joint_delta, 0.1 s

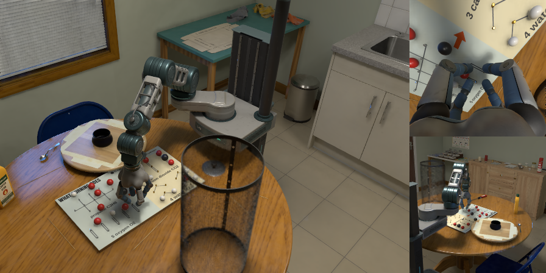R joints 50 -72 51 80 0 49 -50, 597 47 73, -1 0 -100, 31 95 0, 35, tips 0 -27 157, 27 0 157, 0 27 157, -27 0 157. Torso joints 598. Base. Camera 1195 873 1135, -61 -51 -60, -67 74 5

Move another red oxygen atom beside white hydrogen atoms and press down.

R438606555397498546422501t500500500i500500500m500500500r500500500 B500500500
